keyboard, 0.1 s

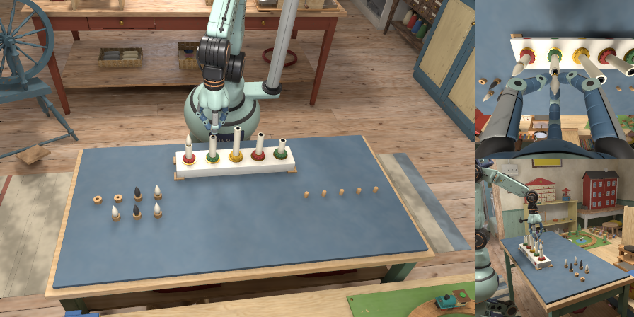R -31 726 897, 0 100 -3, 93 -1 -37, 13, tips 0 -14 146, 12 7 146, -13 8 146. Base. Camera 913, 4 69 72, 100 -6 0

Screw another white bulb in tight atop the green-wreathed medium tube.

> a1 f3 x13
